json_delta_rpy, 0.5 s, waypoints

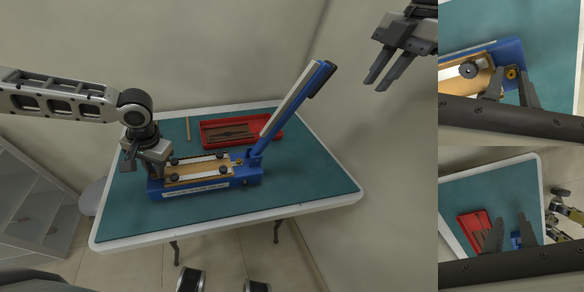R 532 -284 323, 0 0 -100, -94 -34 0, 24. L 355 236 105, -4 9 -99, 14 99 9, 25. Base. Head 9 47. Camera 119 13 497, 67 11 -73, 16 -99 0

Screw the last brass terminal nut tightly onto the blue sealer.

{"right": {"position": {"x": -0.2, "y": -0.1, "z": 0.3}}, "left": {"position": {"x": -0.1, "y": 0.0, "z": 15.9}}, "base": {"forward": 0.0, "left": 0.1, "turn_left": 0.0}, "head": {"pan": -0.1, "tilt": -0.1}}
